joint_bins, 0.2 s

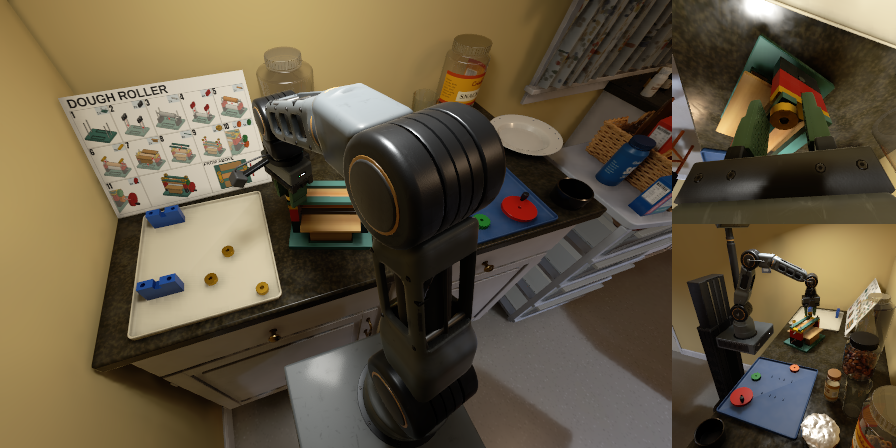R joints -12 12 102 0 65 -103, 474 90 144, 0 0 -100, 90 43 0, 37. Torso joints 520. Base. Camera 12 142 602, 59 -20 -78, -32 -95 0

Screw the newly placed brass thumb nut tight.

128 128 128 128 128 48 101 128 128 128 128
